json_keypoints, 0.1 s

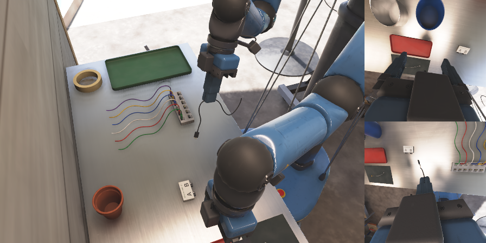R 502 102 203, 26 19 -95, 9 -98 -17, 1. L 627 398 161, 6 2 -100, -11 -99 -3, 92. Camera 778 559 729, -26 -59 -76, -91 41 0
{"right": {"points": [470.8, 79.0, 316.8, 500.5, 111.7, 204.8, 502.5, 91.4, 201.3]}, "left": {"points": [619.5, 395.7, 280.6, 621.3, 342.6, 159.3, 633.2, 453.9, 162.4]}}

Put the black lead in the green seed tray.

{"right": {"points": [469.7, 27.7, 319.4, 504.7, 57.2, 208.1, 506.2, 37.5, 205.1]}, "left": {"points": [619.5, 395.4, 280.7, 621.3, 342.3, 159.4, 633.3, 453.6, 162.6]}}
